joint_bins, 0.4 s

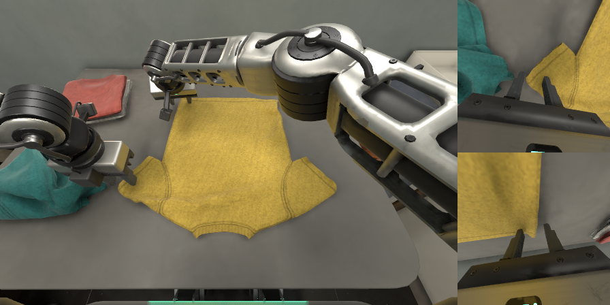R joints 89 -21 -113 40 -103 57 -117, 595 147 808, 54 8 -84, -14 99 0, 41. L joints 105 68 -118 138 -105 74 72, 320 236 806, 13 0 -99, 0 -100 0, 36. Torso joints 307. Base. Head 0 53. Camera 114 0 1172, 61 0 -79, 0 -100 0

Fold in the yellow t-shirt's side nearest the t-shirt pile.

124 124 127 120 128 126 124 94 125 128 127 127 124 126 128 85 128 128 128 128 128 128
